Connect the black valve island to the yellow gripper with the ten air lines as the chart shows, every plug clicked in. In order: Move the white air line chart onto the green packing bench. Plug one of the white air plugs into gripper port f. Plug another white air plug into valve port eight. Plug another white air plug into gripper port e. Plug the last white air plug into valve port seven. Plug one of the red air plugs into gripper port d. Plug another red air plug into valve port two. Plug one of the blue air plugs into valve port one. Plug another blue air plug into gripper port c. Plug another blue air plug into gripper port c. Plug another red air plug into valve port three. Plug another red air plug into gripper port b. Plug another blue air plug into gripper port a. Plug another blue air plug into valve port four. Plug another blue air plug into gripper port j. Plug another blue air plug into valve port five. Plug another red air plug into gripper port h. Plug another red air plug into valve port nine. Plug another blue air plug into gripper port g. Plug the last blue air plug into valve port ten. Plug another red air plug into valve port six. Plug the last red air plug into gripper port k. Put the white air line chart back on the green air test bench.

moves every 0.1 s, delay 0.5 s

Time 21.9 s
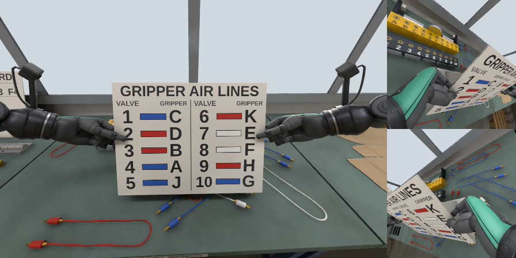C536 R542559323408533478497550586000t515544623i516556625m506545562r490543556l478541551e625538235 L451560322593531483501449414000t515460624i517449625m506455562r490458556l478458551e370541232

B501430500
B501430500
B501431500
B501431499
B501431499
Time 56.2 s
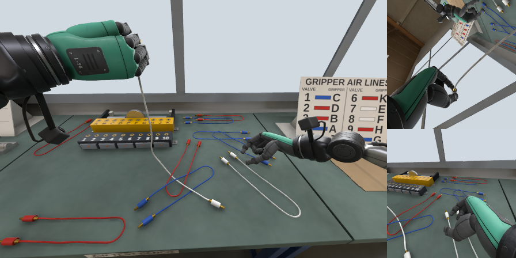C536 R540584328433574496494500600017t515524624i515570625m507543574r490541566l478540559e625541237 L467508332505491599400499505003t516465624i516440627m507455564r490457557l479459552e374538245

L500466500
L500466500
L500465499
L500465499
L500465499
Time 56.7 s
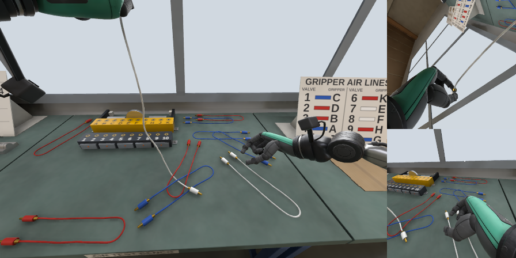C536 R540584328433574496494500600017t515524624i515570625m507543574r490541566l478540559e625541237 L464487333496486599400499496003t515465624i515440627m507455564r490457557l479459552e378532253

L500465500
L500466500
L500466499t501490497
L500465499t501488497i502512496r500500499
L500466499t501487496i502513495m500500499l500500499
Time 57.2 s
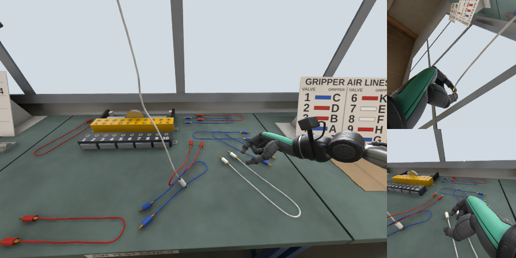C536 R540584328433574496494500600017t515524624i515570625m507543574r490541566l478540559e625541237 L464469333496486599400499496003t516465624i515441627m507455564r490457558l479459552e383524260

L500469500t501486496
L500476500t501488496i502512496r499500499l500499499
L500484499t501490497i502509497
L500491499m499500501
Lr500500501l500501501
